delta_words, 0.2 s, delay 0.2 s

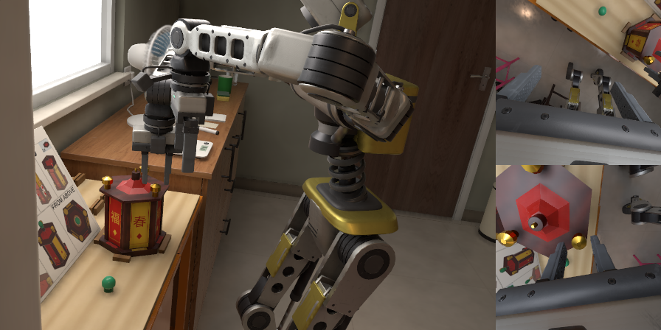R -162 442 1020, 0 100 0, 98 0 17, 38. L -82 301 823, 0 100 0, -25 0 97, 110. Base. Camera 1373, 4 35 94, 99 -12 0

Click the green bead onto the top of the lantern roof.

R right 17 up 55 away 57 ccw 3 L right 0 B500500500
